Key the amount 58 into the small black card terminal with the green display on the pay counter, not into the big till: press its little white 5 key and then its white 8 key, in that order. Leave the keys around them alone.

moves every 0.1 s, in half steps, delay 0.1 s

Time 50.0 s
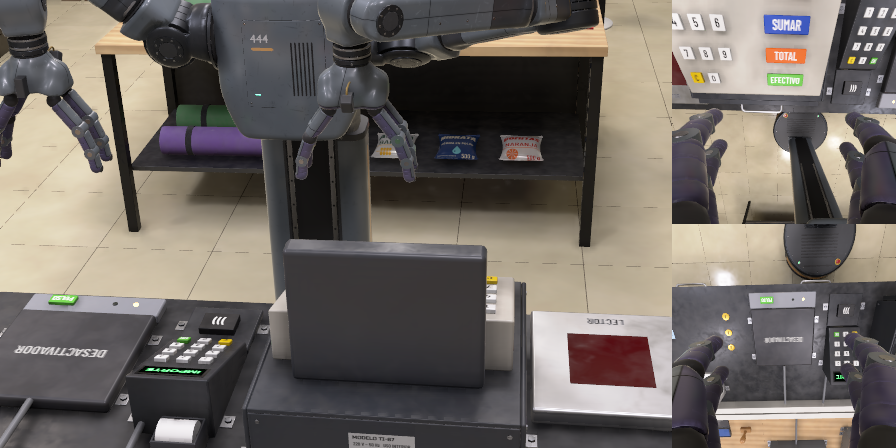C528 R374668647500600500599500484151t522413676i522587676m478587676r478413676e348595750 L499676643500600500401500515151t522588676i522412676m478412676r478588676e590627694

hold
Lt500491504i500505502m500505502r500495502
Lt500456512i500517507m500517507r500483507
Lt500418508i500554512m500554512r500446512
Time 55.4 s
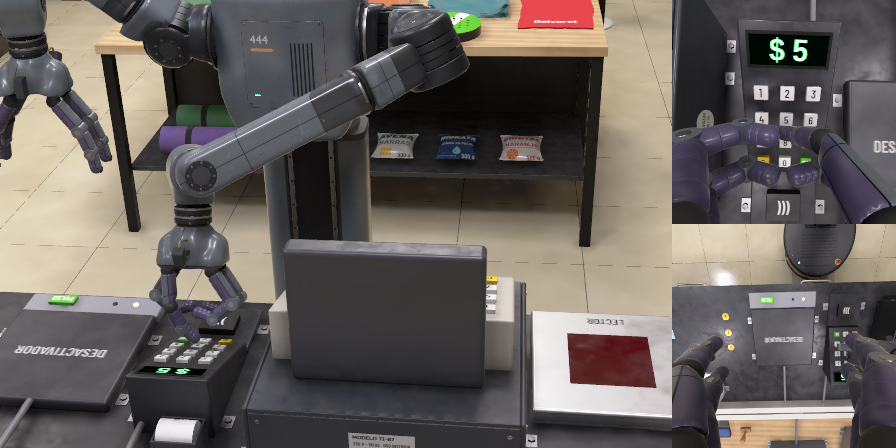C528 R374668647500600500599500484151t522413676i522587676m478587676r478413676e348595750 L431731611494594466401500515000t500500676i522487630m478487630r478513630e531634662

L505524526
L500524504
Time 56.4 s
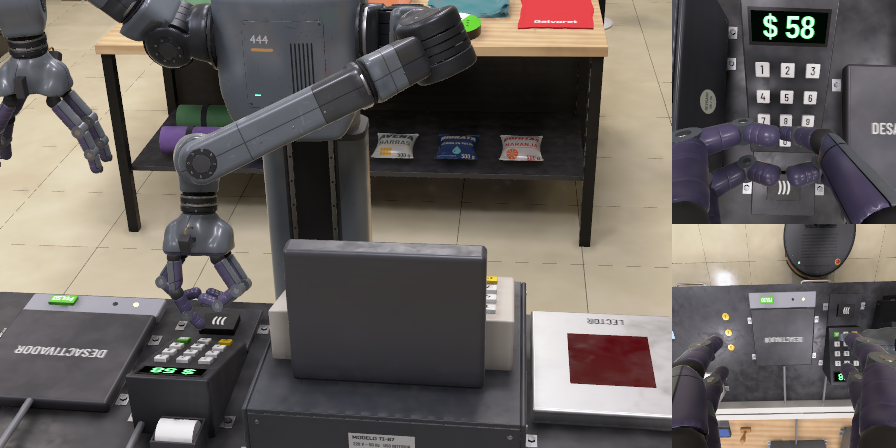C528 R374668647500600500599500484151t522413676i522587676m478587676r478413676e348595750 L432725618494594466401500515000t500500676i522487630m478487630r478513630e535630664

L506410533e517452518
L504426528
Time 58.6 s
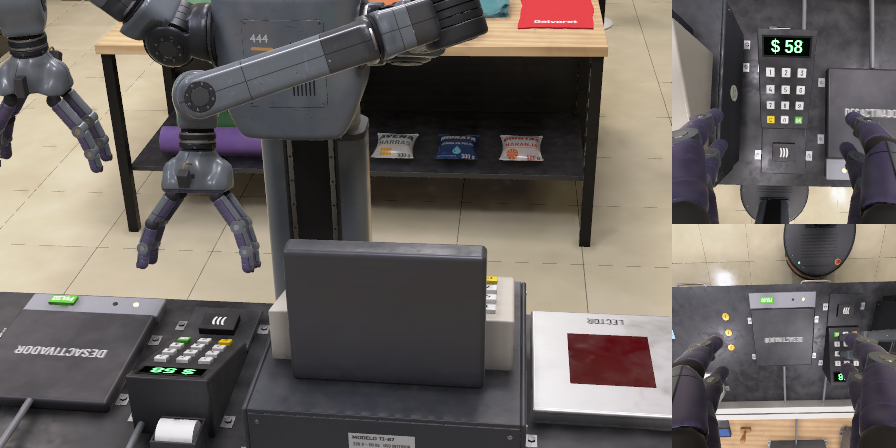C528 R374668647500600500599500484151t522413676i522587676m478587676r478413676e348595750 L433706625495594466401500515151t522588676i522413676m478413676r478587676e539622667

hold
hold
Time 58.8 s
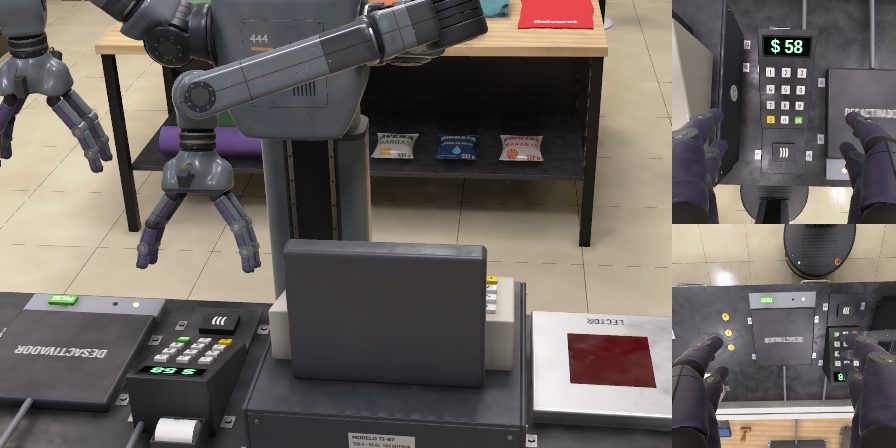C528 R374668647500600500599500484151t522413676i522587676m478587676r478413676e348595750 L433706625495594466401500515151t522588676i522413676m478413676r478587676e539622667

done
